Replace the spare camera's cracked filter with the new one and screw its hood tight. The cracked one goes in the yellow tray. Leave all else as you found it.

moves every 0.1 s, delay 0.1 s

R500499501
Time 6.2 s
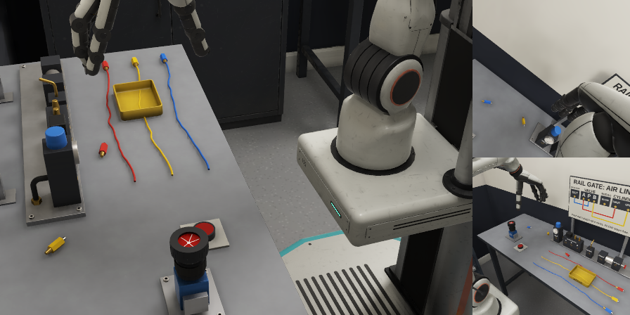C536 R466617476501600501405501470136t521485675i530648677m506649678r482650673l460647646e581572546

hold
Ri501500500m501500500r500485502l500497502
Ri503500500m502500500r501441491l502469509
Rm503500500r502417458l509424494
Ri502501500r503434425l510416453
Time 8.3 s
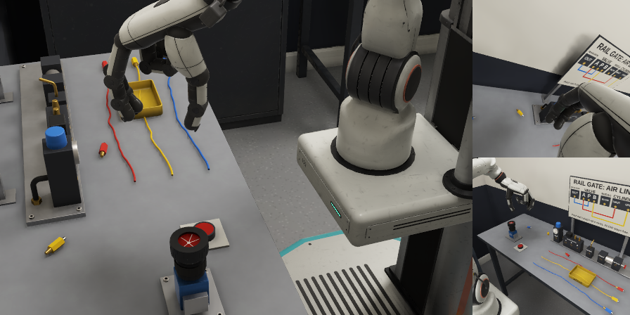C536 R473632455499600500409499542069t522521677i533611678m509612678r486557594l470555585e564571531

R505514482500518499500t500503500
R505513483500518499500t500503500i500497500m500498500r500500499
R506514482500518499500t500511499i500494499m500495499r500501496l500501497
R506514482500517499500t499500500i500501500m500501500r501500500l501500500
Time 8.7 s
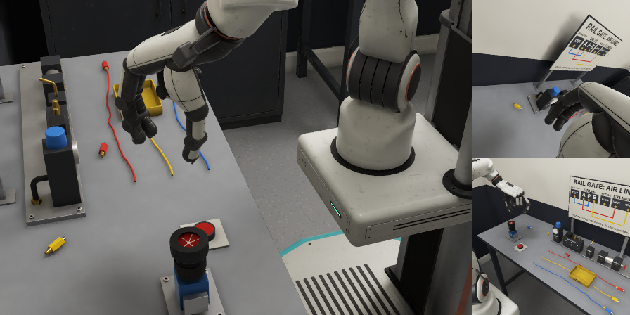C536 R475637448499600500422499563062t522525677i533608678m509608678r486557593l470556584e559573521

R506514483500518499500t500497500i500502500m500502500r500500502l501500501
R505515483500518499500
R505515483500518499500
R506515483500518499500
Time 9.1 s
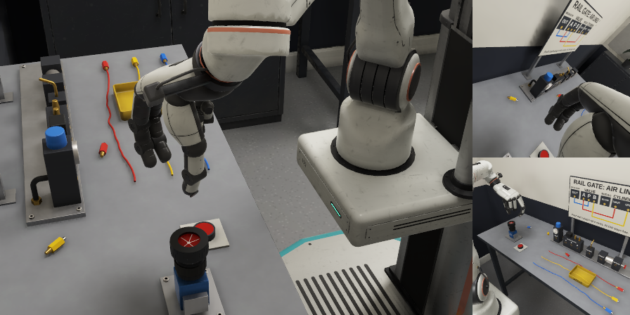C536 R477644440499600500443499582063t521524677i533609678m509609678r486557594l470556584e552578508

R505515484500517499500
R505515485499518499500
R505515487499518499500
R504515490500517499500
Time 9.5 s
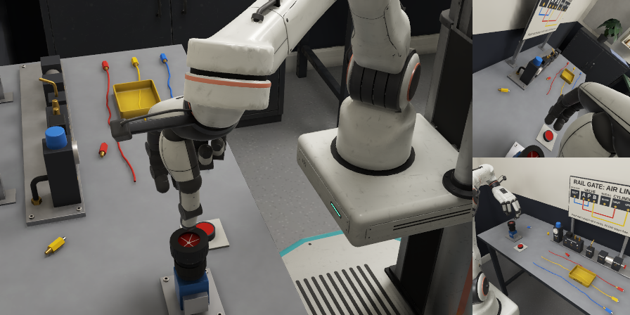C536 R479651432499600500469499595064t521524677i533609678m509609678r486557594l470556585e546586494

R502511494500513499500
hold
R500500502
hold
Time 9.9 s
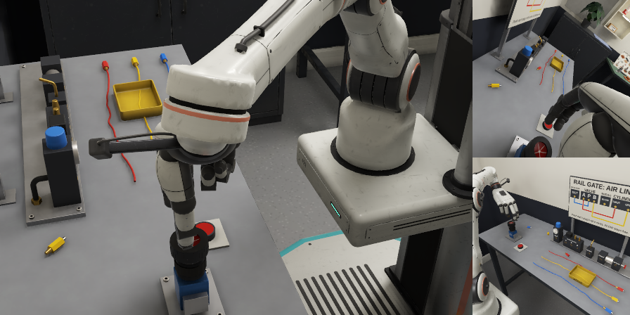C536 R480655429500600501483499599064t521524677i533609678m509609678r486557594l470556585e542592488

Rt500501500
R503502500t500502500
R506509499t500510499i500496499m500496499r500500498l500500498
R507516499t500502500i500498500m500498500r501500500l500499500
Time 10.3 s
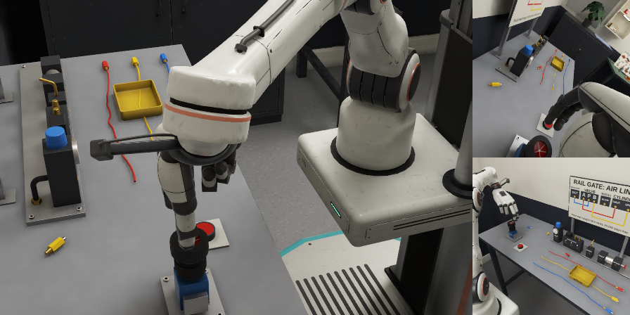C536 R481657429500600501483499599059t522527676i533607678m509608677r486557593l470556584e542592488

R504520500t500507499i500496500m500497500r500500499l500500499
R502518500499500500500t500497501i500500501m500500501r500500501l500500501
R501512501t500497500
R501506502
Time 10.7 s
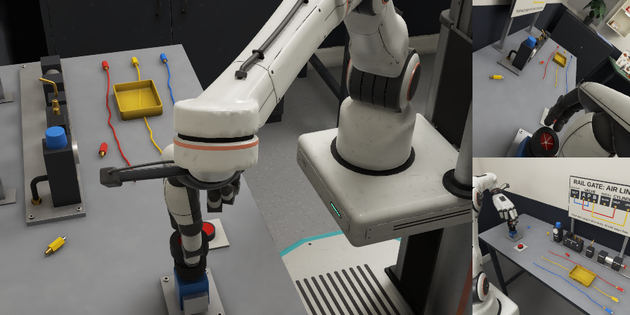C536 R482664428500600500483500599055t521529677i533605678m509606678r486557593l469556584e542592487

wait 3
R500499501
hold
hold
R501498502
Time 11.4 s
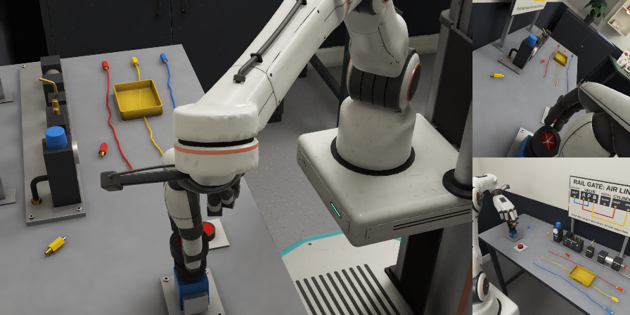C536 R482665429500600500483500599058t521527676i533606678m509606678r486557594l469556585e542592488

hold
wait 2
R500499501t500503501i500495500m500496500
Rt500505501i500494500m500495500
R500499501500499500500t500505500i500494500m500494500
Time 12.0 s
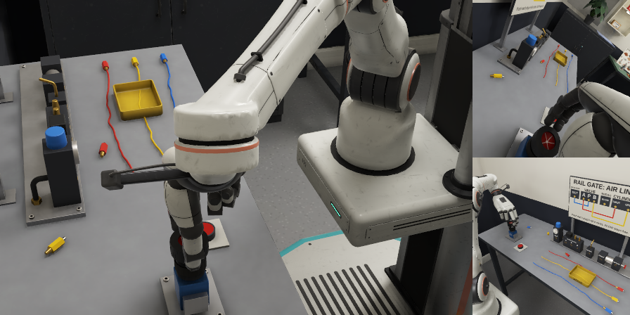C536 R482665429500600500483500599056t521527677i533605678m509605678r486557594l469556585e542591488

Rt500506500i500496500m500494500
R501499501500497500500t500507499i500496499m500497499r500500499
R501499501500494500500t501520495i499490497m500492496r500501496l501501497
R501499501500482500500t502532491i498484496m500487495r500500496l501501496
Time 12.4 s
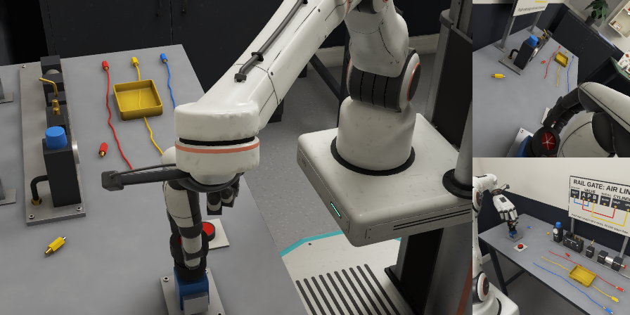C536 R482665429500600500481500598048t522531677i534600679m509600678r486557594l469556585e543591488

R501498502500470500500t502529492i498486497m500488496r500500496
R501498502500461501500t503531491i498484496m500486495r500500496l501501496
R501498502499455501500t502531492m500486496r500500496
R501498502499453501500t502530492m500487496r500501496l501501497
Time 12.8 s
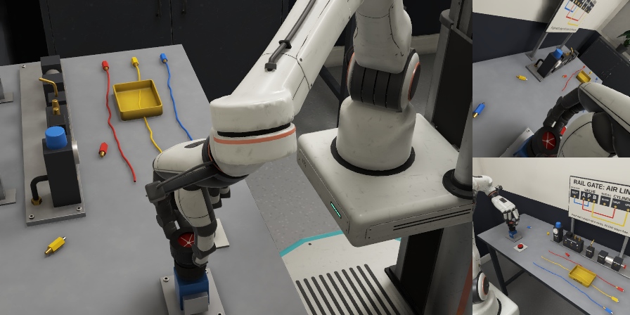C536 R482665429501600501443500582045t522533676i533599678m509600677r486557588l470557580e549584496

R501498502499452501500t502529492r500501496l500501497
R501498502499451501500t502528493i498486497m499488497r499501496l500501497
R501498502499452501500t502526493i499487497m499489497r499501496l500501497
R501498502499455501500t502525494l500501497
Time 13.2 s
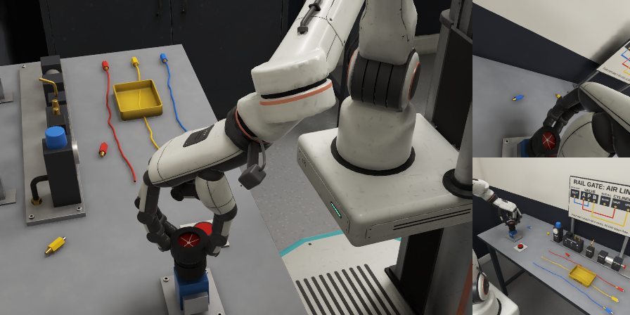C536 R482665429501600501403501522045t522533677i534599678m509599677r486558583l470558575e559574516

R501498502499460500500t502524494m500490497r500502498
R501498502498464500500t501523495i498488498l500500499
R501498502498470500500r500502499
R501498502498474500500t502522495i498488497m500490497
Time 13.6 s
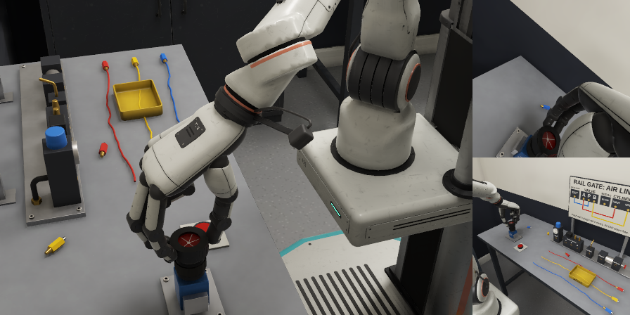C536 R482665429501600502409501460045t521533677i534599678m508600678r486560580l469559573e564572530

R500498502499477500500t502521495m500490497
R500498502499478500500t502519495i499489497m500491497
R500498502499479500500
R500498502499480499500t502521495i499488497m500490497
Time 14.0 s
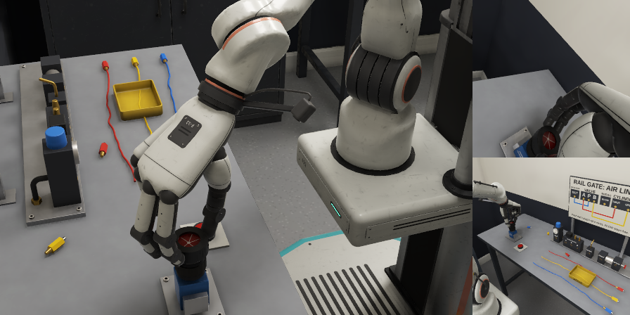C536 R482665429500600501430501429045t521533677i534599678m508600678r486561580l469559572e565571533

R500498502499480499500t502524494i498486497m500489496
R500498502499479499500t502527493i498485497m500487496
R500498502499477499500
R500498502500475499500
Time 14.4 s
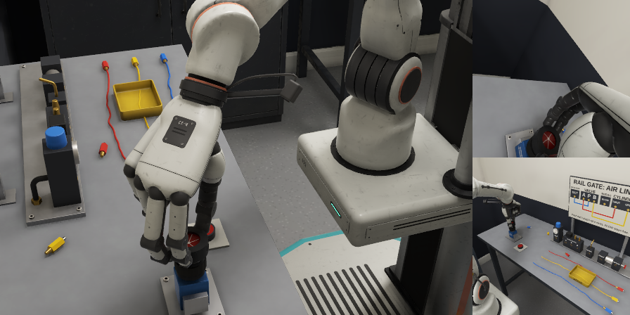C536 R482665429500600501456500410045t522533676i534599678m509600678r486561580l469559572e563572531

R500498501500473499500m500488496
R500498501499472499500t502525494i498486497
R500499502500467499500
R500499501500463499500t502524495m500489497
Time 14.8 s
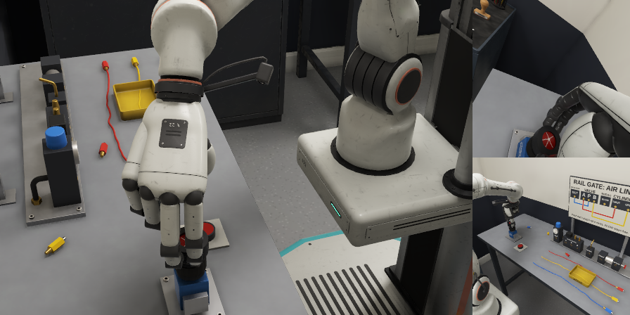C536 R482665429499600500495500400045t521533676i534599678m509600678r486561580l469559572e556573526

R500499501500459499500
R500499501501456499500t502524495i498487497
R500499501502455498500t502522495i498488497m500490497
R500499501502454498500t502521495i498489497m500491497
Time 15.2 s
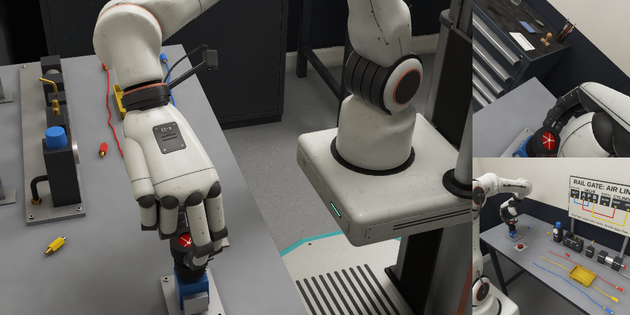C536 R482665429498600499562501421045t521533677i534599678m509600678r486561580l469559572e537581513

R500499501501459498500t502519496i499490498
R500499501501465499500m500492497
R500499501502477499500
R500499501502491499500
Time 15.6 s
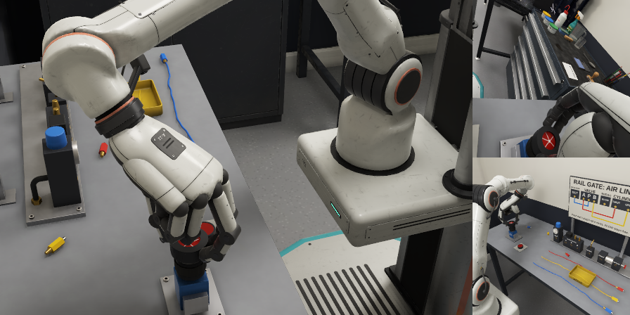C536 R482665429499600498593500464045t522533677i534599678m509600678r486561580l469559572e529588503

R501499501502498499500
hold
Rt502518496
R500499502t501509498i499495499m500496499
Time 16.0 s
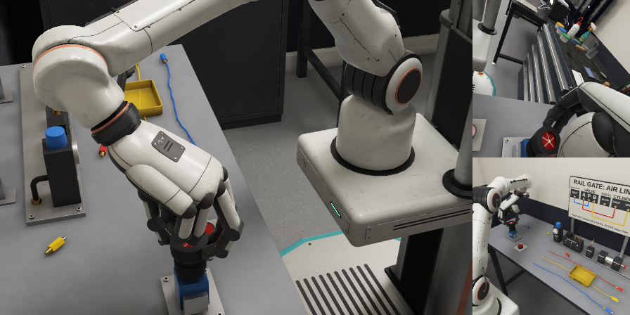C536 R482665429500600500596500472045t521533677i534599678m509600678r486561580l469559572e527591501

Rt500499500i500501500m500501500
R499499502500502500500
R500499502500503500500t500499500i500501500m500501500
R500499502500512500500t500498500i500502500m500502500
R500499501500525501500t500496500i500503500m500503500
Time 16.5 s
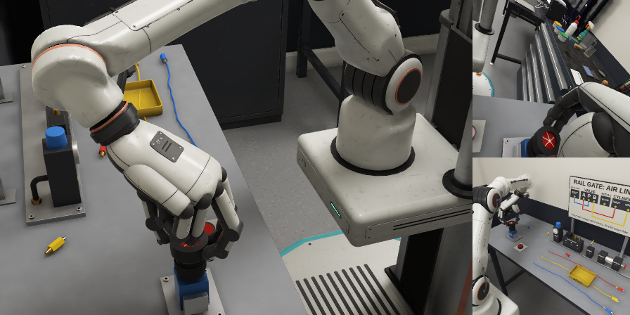C536 R482665429501600500595500469049t521531677i534601678m509602678r486561580l469559572e527591501

R501498502499536501500t500495500i500506500m500505500r500497504l500500503
R501498502498543501500t500497500i499504500r500497509l500499505
R501498502498546501500i499502500m500501500r500500507l502496506
R501497502498547501500i500499500m500499500r500499503l501497507
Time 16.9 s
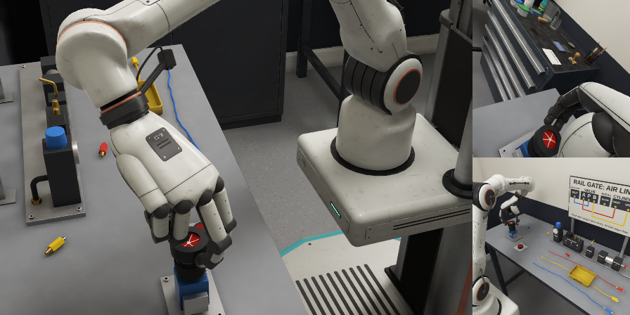C536 R482665429501600502569501427059t521526677i534607678m509607678r486558584l468559575e535582511

R501497502498544502500r500500503l500500504
R501497502498541502500l500501504
R502497501498536502500r500500503l501500502
R502498501498532502500r500500503
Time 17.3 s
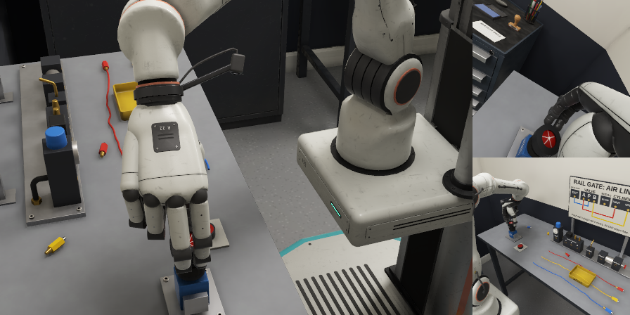C536 R482665429502600502501502400059t521526677i534606678m509606678r486558590l469557583e554573525

R501498501499529502500r500500503l501499501
R501498501499526502500r500499502
R501498501499524502500
R502498501499522501500
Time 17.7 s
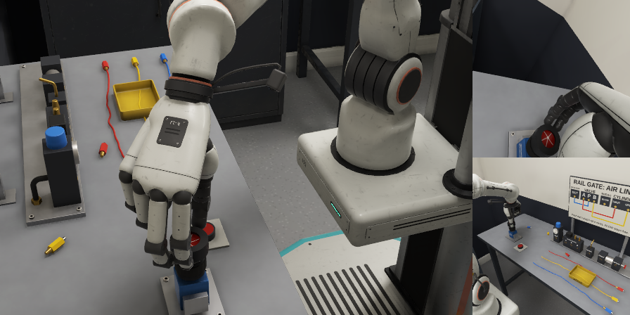C536 R482665429501600501463501407059t521526677i534606678m509606678r486557593l470555584e561572530

R502498500500521501500
R501499500500520501500
R501499500500520501500
R501499501501521501500
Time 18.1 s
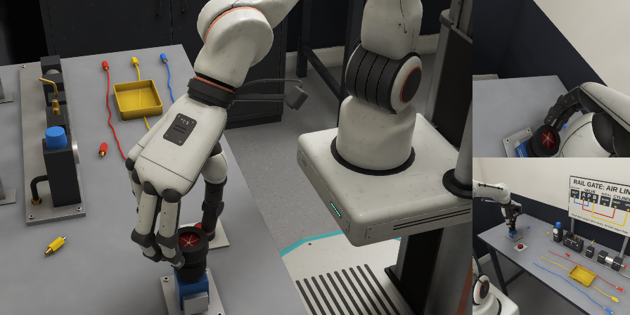C536 R482665429501600500431501427059t521526677i534606678m509606678r486557593l470555584e565571533

R501499500501522501500
R500499500500524501500
R500499500500527501500
R500499500501532501500
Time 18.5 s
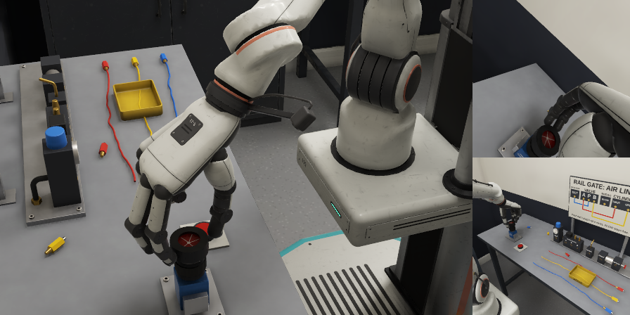C536 R482665429501600499413501451059t521526677i534606678m509606678r486557593l470555584e565571532

R500499500501536500500
R501499500501541500500
R501500500502544500500
R500500500502546500500
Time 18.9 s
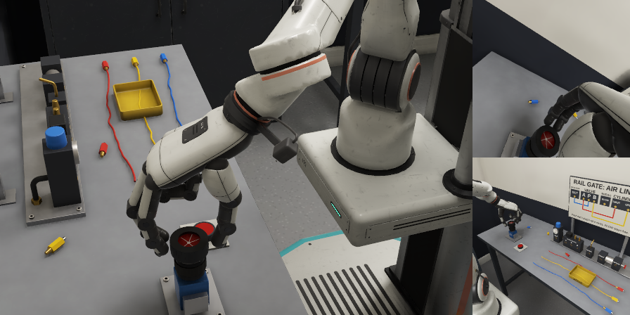C536 R482665429500600499401500513059t521526677i534606678m509606678r486557593l470555584e559574518

R500501500501546499500
R500501500501545499500
R500501500502539499500
R501501500502529499500
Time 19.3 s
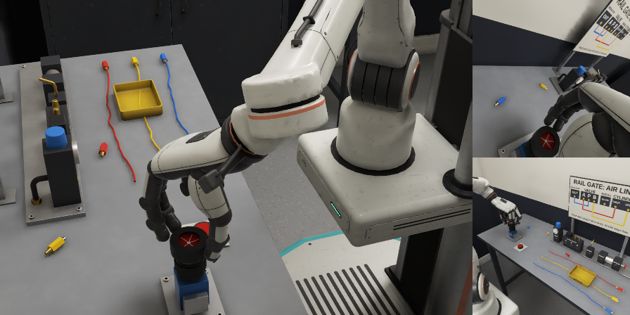C536 R482665429499600498427501568059t521526677i534606678m509606678r486557593l470555584e553579503

R501500501501515499500
hold
hold
hold
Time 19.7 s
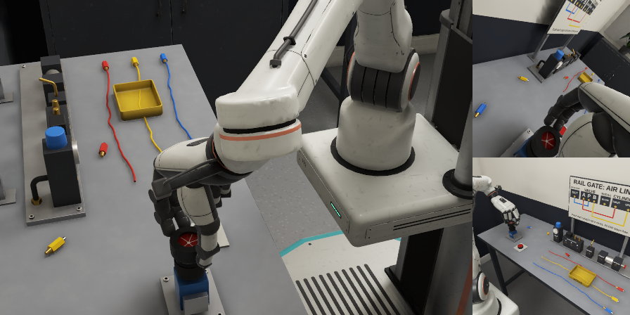C536 R482665429500600500448500585059t521526677i534606678m509606678r486557593l470555584e549584496

Rt500504500i500495500m500496500
R500499501t500505500i500494500m500495500
Rt500505500i500494500m500495500
R500499501500499500500t500505500m500495500
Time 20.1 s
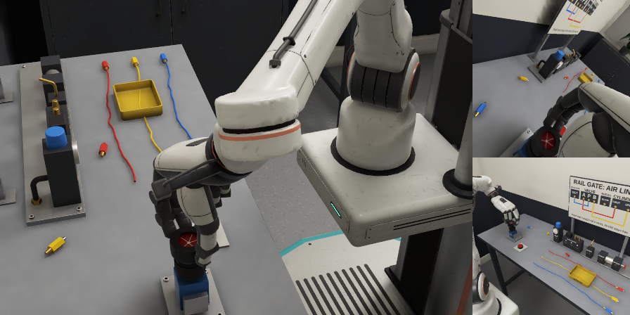C536 R482665429500600500447500585051t521530677i534601678m509602678r486557593l470555584e549584495

R500499501500497500500t501506499i499496499m500498499
R501499501500493500500t502519495i499490497m500493497r499501497l500501497
R501499501500482500500t503531492i498484496m500487495r500500496l501500496
R500498502499470500500r500500496l501501496
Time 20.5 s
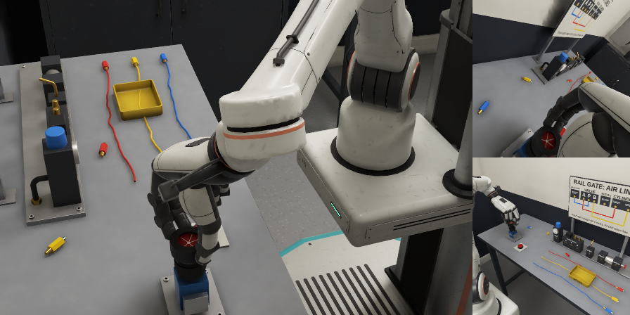C536 R482665429500600501440500580046t521532676i534599678m509600677r486557591l470556582e550584497

R500498502499460501500t503531492i498483496m499486496r500500496l501501496
R501498502499454501500r500500496
R501498502499452501500t502529493i498485497m500488497r500501496l500501497
R501498502499452501500t502526494i498486497m500489497r500501496l500501497
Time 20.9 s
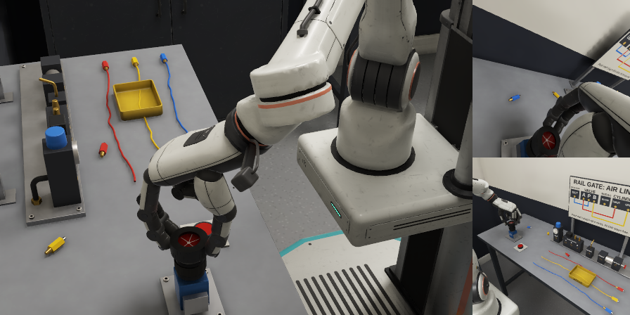C536 R482665429501600501404501529045t521532676i534599678m508599677r486557586l470557578e557576512

R501498502499456501500t502525494i498487497m500490497r499501496l500501497
R501499502499460500500t501522495i498488497m500491497r499501496l500501497
R501498503498465500500t501520496i498489498l500501497
R501498503498471500500t501519496m500492498r500502498
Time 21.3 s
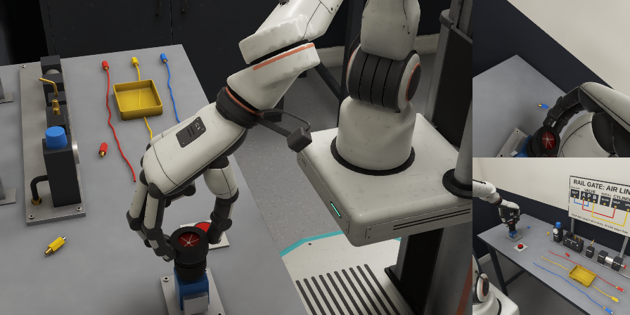C536 R482665429500600501409501458046t521532676i534599678m509600678r486558581l469559573e564571530

R500499503499474500500t501518497i499489498
R500499502499477500500t501516497r500502499
R500499502499479500500i499489498m500492498
R500499503499480499500t501514497i499490498m500493498
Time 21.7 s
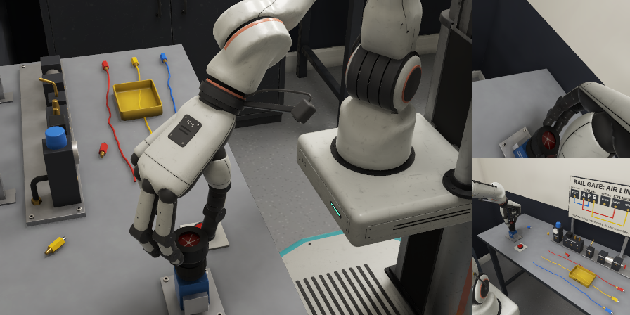C536 R482665429500600501428501431046t521532677i534600678m509600678r486560580l469559572e565571533

R500499503499480499500t501513497i499491498
R500499502499479499500t500512498m500494498
R500499502499478499500i498491498
R500499502500477499500t500514497i498490498m500493498
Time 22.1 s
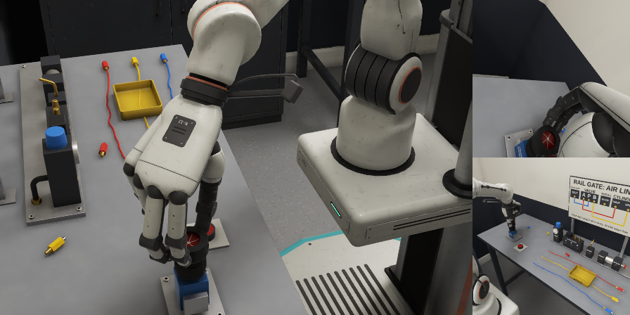C536 R482665429500600501454500411046t521532677i535600678m509600678r486560579l469559572e563571532

R500499502500476499500
R499499502499473499500
R499499502499470499500t501515497m500492498
R499499502500467499500
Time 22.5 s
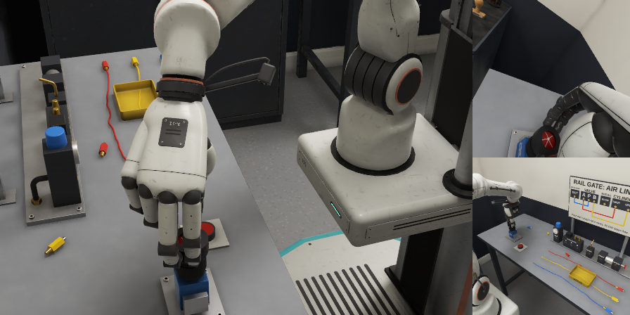C536 R482665429499600500492500400046t521533676i534600678m509600678r486560579l469559572e557572528

R499499502501463499500
R500499502501458499500
R499499502501455499500
R499500502501454498500
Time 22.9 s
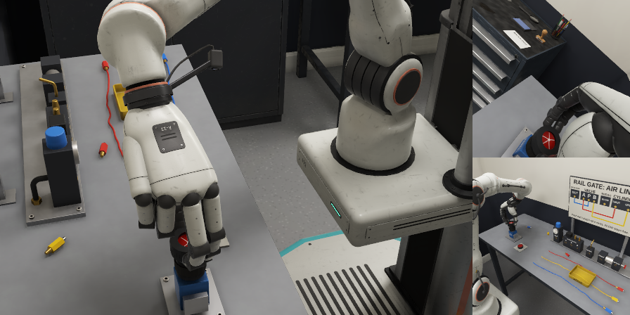C536 R482665429498600500550501413046t521533677i534600678m509601678r486560579l469559572e544577519

R499500502502455498500
R499500501502460499500
R500500501502466499500
R500500501502479499500
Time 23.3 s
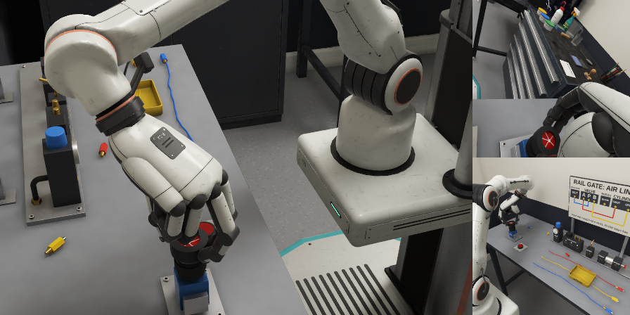C536 R482665429499600498592500461046t521533676i534600678m509601678r486560579l469559572e530587505

hold
hold
Rt501512498i499492498m500494498
R500499502501501500500t500505499i500496499m500497499
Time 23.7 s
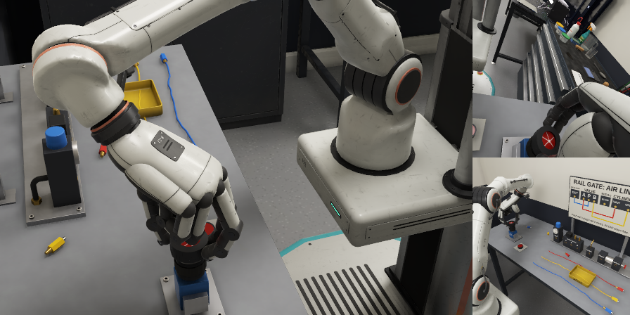C536 R482665429500600499596500472046t521533677i534600678m509600678r486560579l469559572e527591501

R500499502501502500500t500499500i500501500m500501500
R500499502500505500500i500501500m500501500
R500499502500517500500t500498500i500502500m500501500
R500499502500530500500t500498500i500502500m500502500
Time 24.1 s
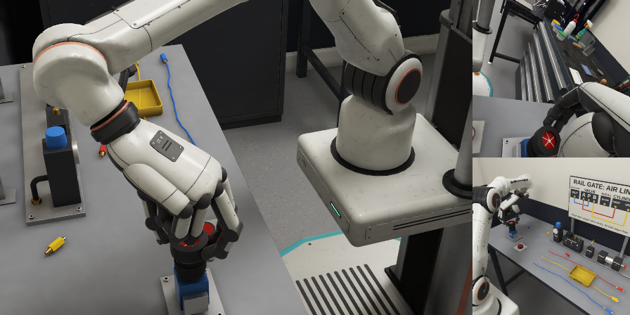C536 R482665429500600500594500465050t520531677i534602678m509603678r486560579l469559572e527591501

R501499502499540500500t500495500i499505500m500504500r500500501l500500501
R501498502499545501500t501496500m500504500r500496504l500499502
R501497502498547501500t501498500m500502500r500497509l501497507
R501497502498547501500r500499506l501498505
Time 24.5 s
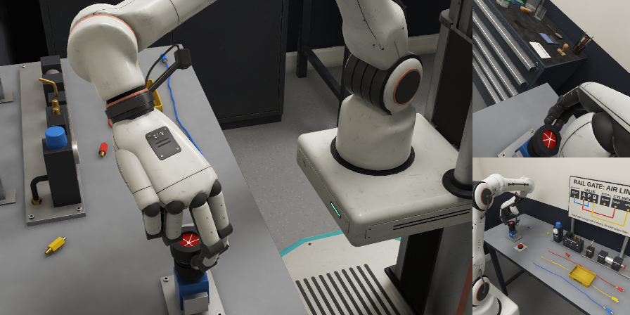C536 R482665429501600502556501417059t521527677i533607678m509607678r486558583l469558574e536581512

R501497502498543502500i500499500m500499500r500500504l501497505
R502498501498539502500r500500503l501498504
R502498501498535502500
R502498501498532502500r500500503l501500503
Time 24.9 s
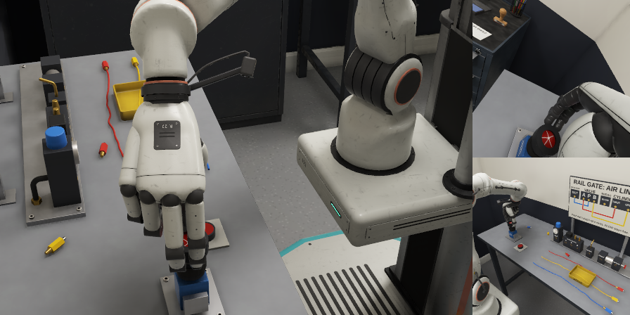C536 R482665429502600501490501401058t521527677i533606678m509606678r486557590l470554582e555573526

R501498502499528502500r500500503
R501498501500525501500r500500503l500501502
R501498500500523501500
R501499500500522501500
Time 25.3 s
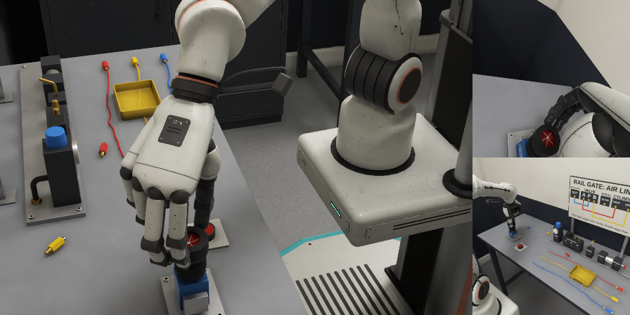C536 R482665429501600501451501413058t521527677i533606678m509606678r486557593l470555584e563572531

R501499501500520501500
R501499501500520501500
R501498500500521501500
R501499500500521501500
